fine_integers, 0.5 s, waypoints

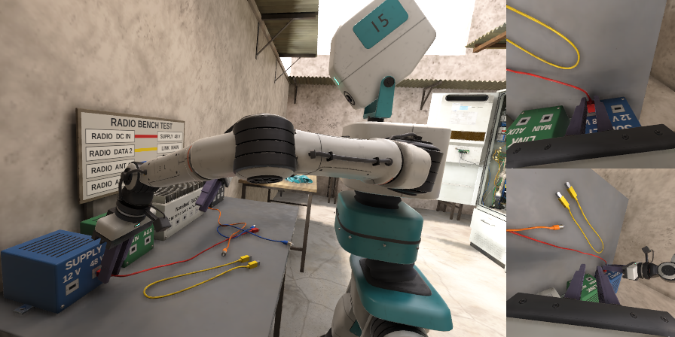R 550 64 157, 14 70 -70, 0 71 71, 26. L 660 318 46, 36 -3 -93, 2 100 -2, 18. Base. Camera 230 774 397, 22 -96 -14, -97 -24 8
55043,6369,15747,786,27830,11529,2584,66018,31788,4608,268,27691,-393,1777,0,0,0

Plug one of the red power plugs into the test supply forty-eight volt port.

55057,6413,15700,805,27830,11526,2584,66586,31695,5306,-8,27485,-542,0,8,-1,-2
